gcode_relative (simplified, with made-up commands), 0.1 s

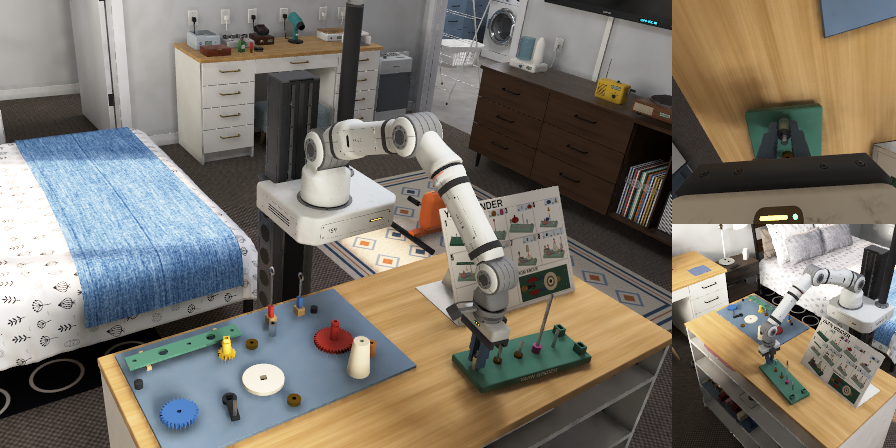R 739 -24 907, 0 0 -100, -98 18 0, 17. Base. Camera 1436 -959 1811, -71 52 -47, 56 83 8

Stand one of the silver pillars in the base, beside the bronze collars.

G91 G1 X0.0 Y0.0 Z0.0 A0.0 B0.0 C0.0 S27.0
